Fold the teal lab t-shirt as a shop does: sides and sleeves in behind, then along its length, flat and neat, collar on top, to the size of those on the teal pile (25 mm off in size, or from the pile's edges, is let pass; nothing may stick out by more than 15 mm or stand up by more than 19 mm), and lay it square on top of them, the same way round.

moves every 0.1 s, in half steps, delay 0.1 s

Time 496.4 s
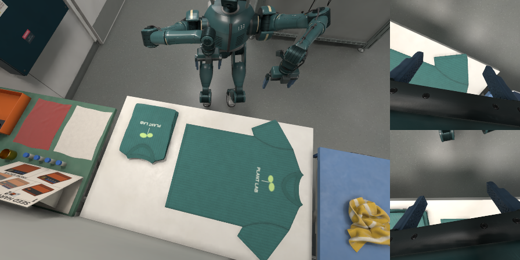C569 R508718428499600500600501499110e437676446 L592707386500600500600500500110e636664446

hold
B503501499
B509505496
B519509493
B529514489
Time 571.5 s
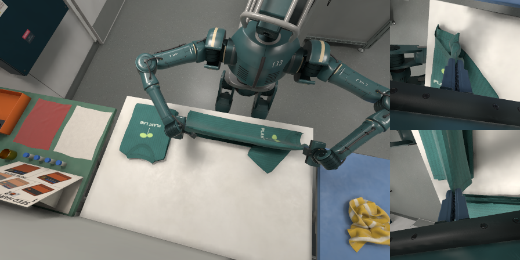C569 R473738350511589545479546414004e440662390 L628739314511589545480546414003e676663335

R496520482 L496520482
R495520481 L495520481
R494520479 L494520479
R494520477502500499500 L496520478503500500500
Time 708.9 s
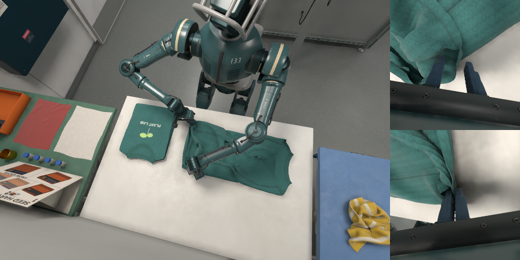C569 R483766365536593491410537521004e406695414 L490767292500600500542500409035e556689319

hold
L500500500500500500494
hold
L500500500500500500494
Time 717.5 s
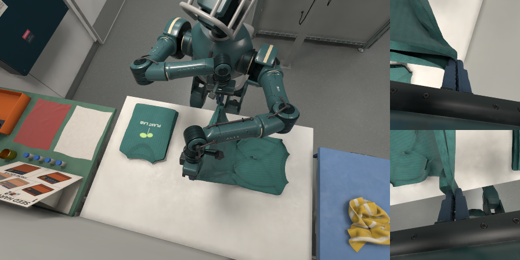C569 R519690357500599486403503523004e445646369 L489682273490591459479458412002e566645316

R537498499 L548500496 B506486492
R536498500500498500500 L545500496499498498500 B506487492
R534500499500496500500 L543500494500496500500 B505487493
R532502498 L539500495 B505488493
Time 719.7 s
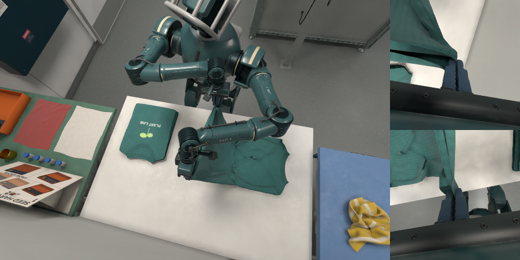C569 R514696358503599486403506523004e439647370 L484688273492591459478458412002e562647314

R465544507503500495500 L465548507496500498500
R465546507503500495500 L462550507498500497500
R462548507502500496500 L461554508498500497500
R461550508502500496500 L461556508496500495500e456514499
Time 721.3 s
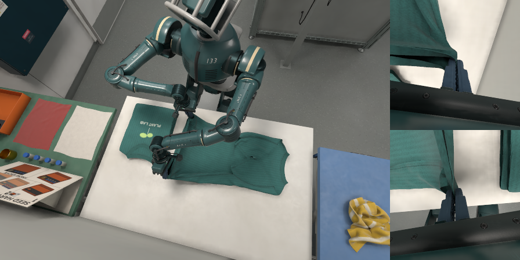C569 R480743366517598491404518523004e399679389 L450739281499586449474450417002e522671318

R468554507503500498500 L469556506
R469554506503500498500 L471556505494500499500
R472552504 L475554504
R475550504502498499500 L477552506496502501500
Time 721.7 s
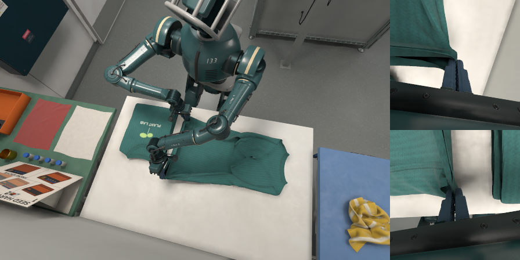C569 R473755368519598493405520523004e394686396 L444751282500584446473448419002e514679323

R478548504503498498500e490516520 L480548503496502498500
R482544504 L481546502496500498500
R484536502502500499500 L484540502
R491522502 L491524502
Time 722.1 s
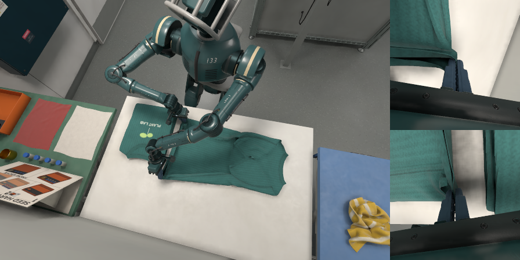C569 R470763368520598495405520523004e393688399 L440760283501583444472447420002e509685327

L496508501498502501500
R500500500
hold
hold
hold
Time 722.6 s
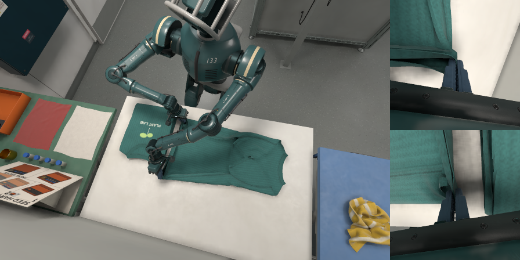C569 R469765368520598495405521523004e393690400 L439762283500583444472446421002e508688329

hold
hold
hold
L500500500500500500510
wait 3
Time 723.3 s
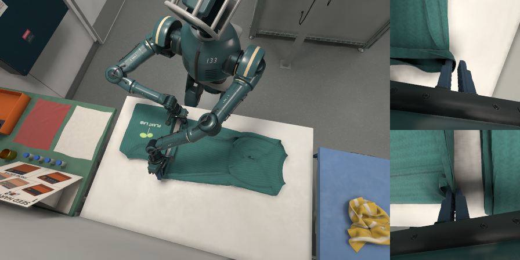C569 R469765368520598495405521523004e393690400 L439762283500583444472446420012e508688329

L500500500500500500512
hold
L500496503500500500507
L499490506
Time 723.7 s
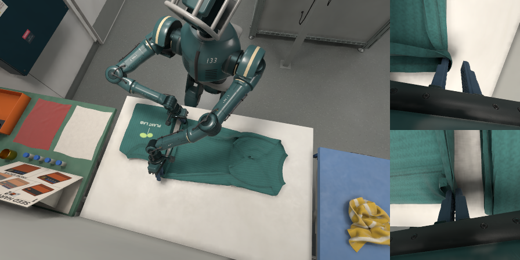C569 R469765368520598495405521523004e393690400 L439762283500583444472446420027e508688329

L500484510500500500506
L501470517
L500456523500500500540
L506458521504498499540e512462486
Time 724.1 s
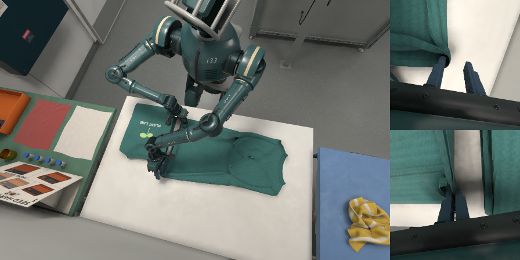C569 R469765368520598495405521523004e393690400 L439755286500583444472446421042e510683327

L515468513507498499540
L523472510513498500540
L531470514516498500540
L541466516518498501540
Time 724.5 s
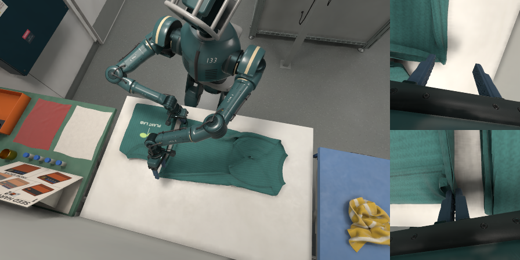C569 R469765368520598495405521523004e393690400 L444749289500587451473453416078e515677322

L548466519518498501500
L553466519520498500500
L560468522520498500500
L564470521517498499500
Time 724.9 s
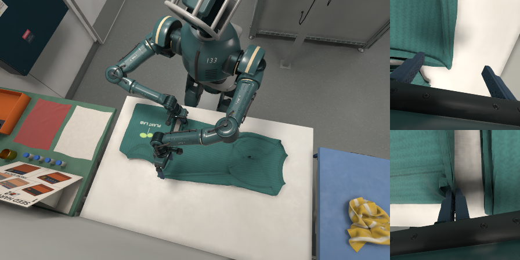C569 R469765368520598495405521523004e393690400 L455742293500593463475464410109e528671315

L564474521517498499500
L560478519516498500500
L554482517513498500500e554482488
L533490510509500498500
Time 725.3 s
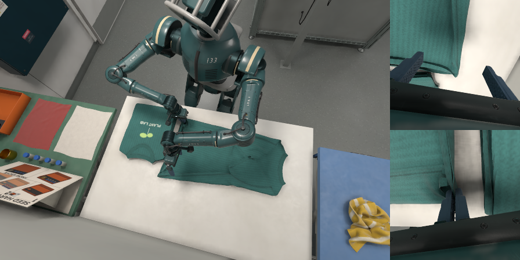C569 R469765368520598495405521523004e393690400 L466737297500596472476473407109e539669312

L514496505504500499500
hold
hold
hold
L504502499
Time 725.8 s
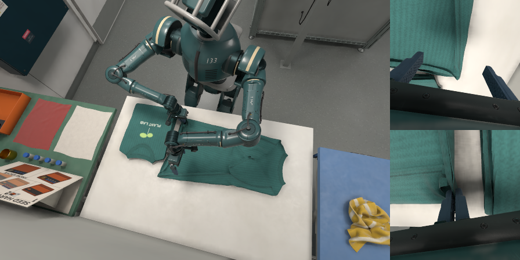C569 R469765368520598495405521523004e393690400 L469736298501597475476476406109e543667311

L528502501502500499500
L557502501504500499500
L577500501506500501500
L584500500506500501500
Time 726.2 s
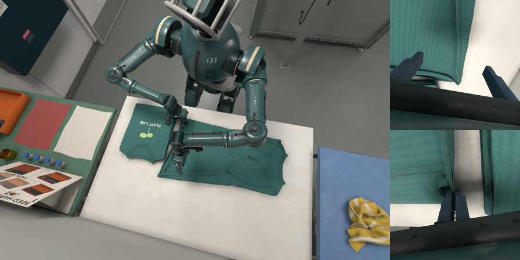C569 R469765368520598495405521523004e393690400 L477736298501597477476478406109e548667310

L590500501506500501500
L592502501506500501500e593498509
L598504499507500499500e594494516
L600504501507498499500
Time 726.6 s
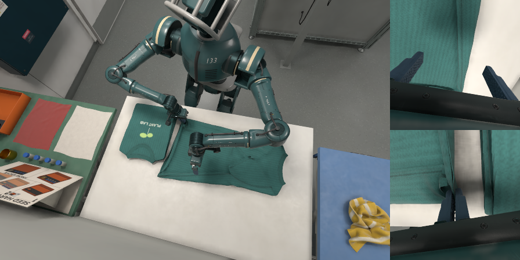C569 R469765368520598495405521523004e393690400 L499736298500598481476482405109e573667312

L602506501507498499500
L602506501507500499500
L607508500509500498500
L605508502509500498500
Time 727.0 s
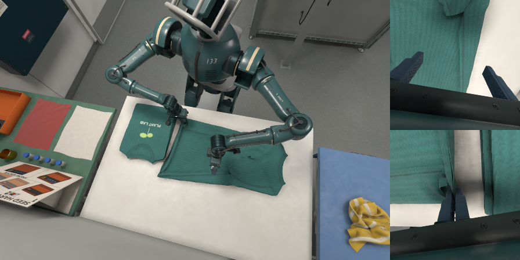C569 R469765368520598495405521523004e392690400 L518737298500599485476486404109e589668317

L604508500507500499500e587506556
L604510500508500501500e581508561
L601512500508500501500e573508565
L601512500509500498500
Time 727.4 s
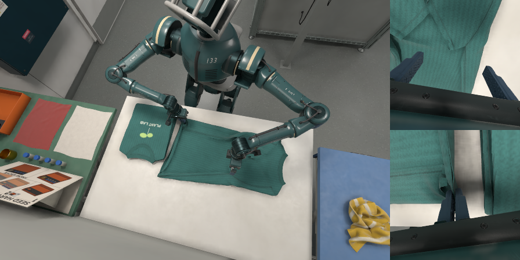C569 R469765368520598495405521523004e393690400 L540739298500600491476492403109e607670328

L596510499507500499500
L594514500507498499500
L591514500507498499500
L588514499507500499500
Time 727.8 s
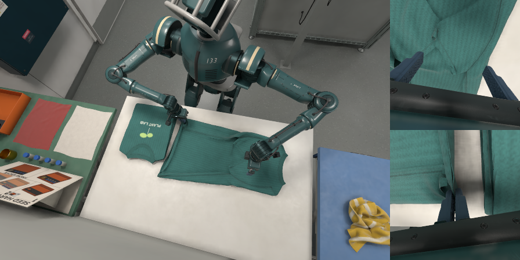C569 R469765368520598495405521523004e393690400 L561742298500600497477497403109e620672342

L583520499
L578526500503500500500
L574538498
L567550498
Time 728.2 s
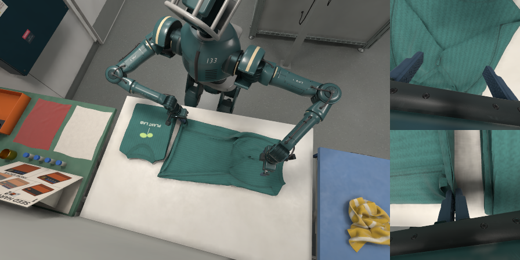C569 R469765368520598495405521523004e393690400 L580748297499600500476500403109e627674354

L562558498
L557558498
L550554499
L543550497
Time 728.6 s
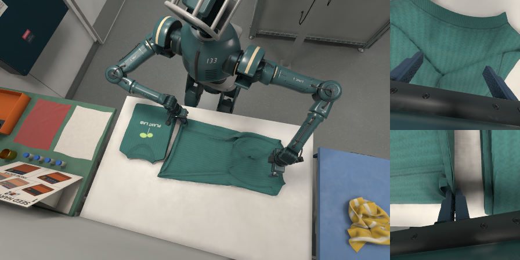C569 R469765368520598495405521523004e393690400 L591758297499600500476500403109e628674356

L526538497
L509526498
L500522500
L500524500
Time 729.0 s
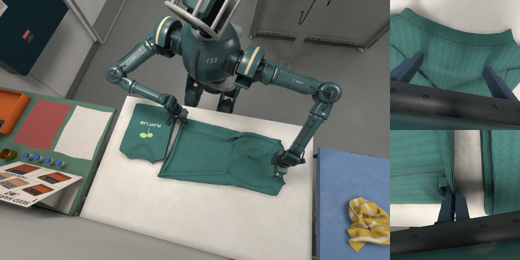C569 R469765368520598495405520523004e393690400 L596766297500600500476500403109e627674355

L503524500
L502520499
L499510498
hold
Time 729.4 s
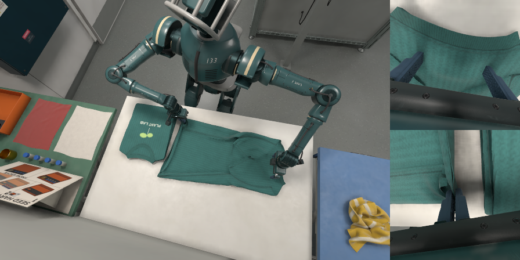C569 R469765368520598495405521523004e393690400 L596770297500600500476500403109e626674352

L500506500
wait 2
R506500498500500497500 L507506499
R513502497499500493500 L513506500
R520502497498500491500 L521506501
R523502494498500491500 L527506502
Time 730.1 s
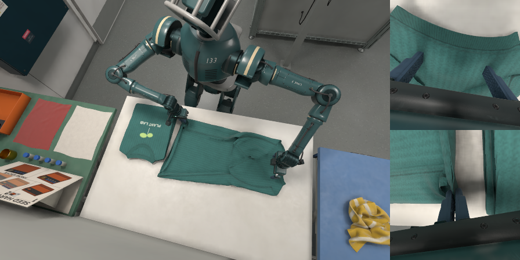C569 R470765368522597495405523523004e393690400 L597770297500600500476500403109e626674353

R528502493497500490500 L532506503e505504516
R528502493497500490500 L534506501e504506515
R531502494497500490500 L534506501
R529502492497500490500 L534506501
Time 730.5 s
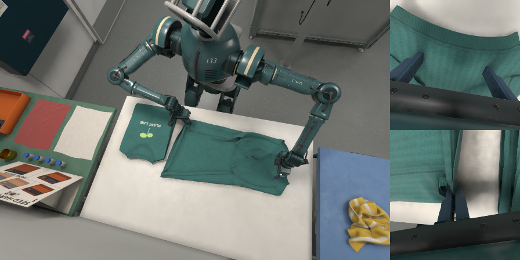C569 R476765367530595493407531522004e394694400 L603770297500600500476500403109e627674356

R529504492497500487500 L535506503
R528504493497500487500 L534506501
R526502495497500490500 L534506501
R525502493498500491500e506506495 L530506502
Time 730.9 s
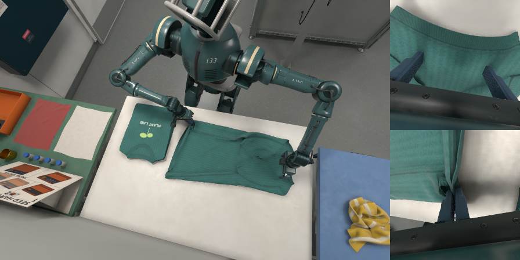C569 R482766366538592491410539521004e395697400 L610770297500600500476500403109e628674358

R522502496498500491500 L527506502
R518502496499500493500 L521506501
R510502497499500496500 L514506502
hold
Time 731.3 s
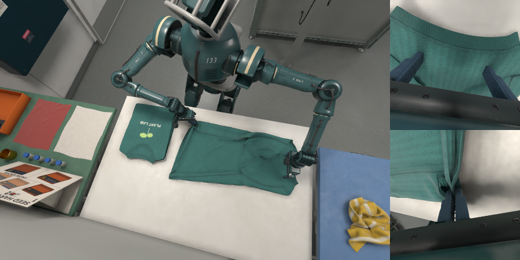C569 R486766365543590490413544521004e397698399 L614770297500600500476500403109e629674358

hold
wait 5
R497500500501500504510
R493498501502500509522
R487496503503500513500
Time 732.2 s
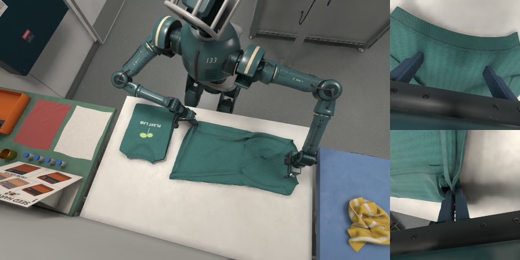C569 R486766365541591490412542521013e397698398 L614770297500600500476500403109e629674358

R484496505504500518512
R478498504504500522500
R472502507507500525500
R465504507507500528500
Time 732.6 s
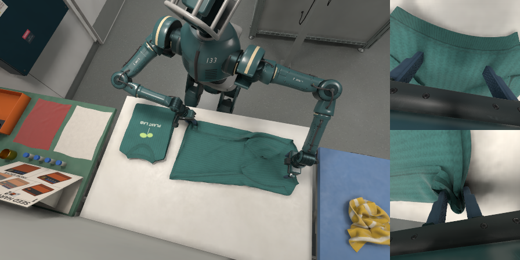C569 R481766366529596493407529522030e398695395 L614770297500600500476500403109e629674358

R461504508507500528500
R457504510507500525500e503476485
R456502512506500521500
R459498509504500515500
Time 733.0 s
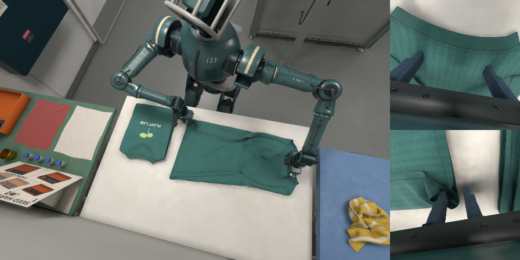C569 R474767368512599497403513523030e399691392 L614770297500600500476500403109e629674358

R462490507503500513506
R476472501503500510500
R491452492502500509515
R510436480
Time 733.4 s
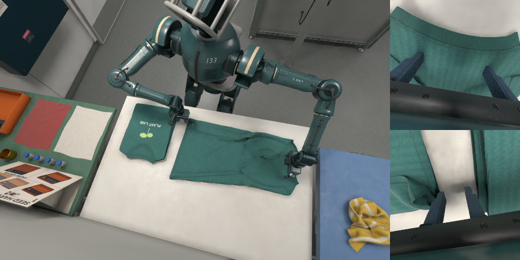C569 R466763369502600499403502523040e398685392 L614770297500600500476500403109e629674359

R525430470501500502506
R539434465
R541446468
R530468479
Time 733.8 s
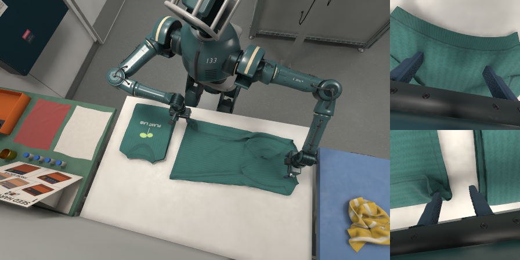C569 R471750364500600500403501523051e401680387 L614770297500600500476500403109e629674359

hold
hold
R499500498
hold
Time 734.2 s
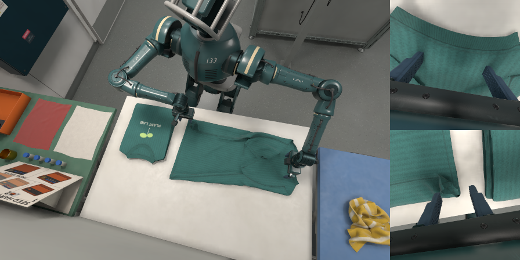C569 R474746361500600500403500523051e404678384 L614770297500600500476500403109e629674359

R503500498500492500500
R508500497500482500500e511492491
R512502496500476500500
R512502496500474500500
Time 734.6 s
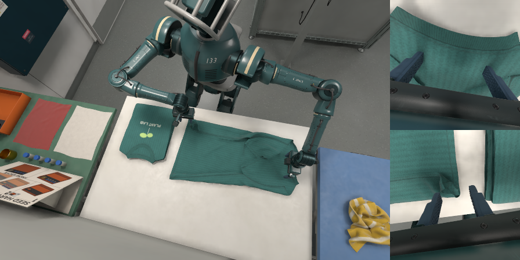C569 R475746361500600500401500515051e405678384 L614770297500600500476500403109e629674359

R512502496500472500500
R513500495500472500500
R513502495500470500500
R513502495500468500500
